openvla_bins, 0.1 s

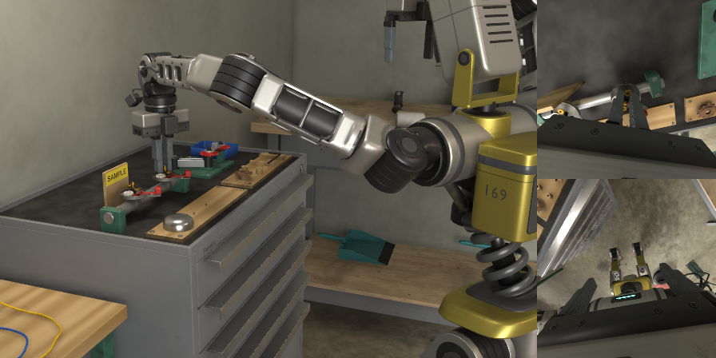R 307 -270 1395, -1 95 30, 82 -16 55, 110. L -225 -28 1368, 0 95 30, 77 -19 61, 11. Base. Camera 453, 1 -95 -30

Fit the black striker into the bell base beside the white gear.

128 128 128 128 128 128 255 128 128 128 128 128 128 60 128 128 128
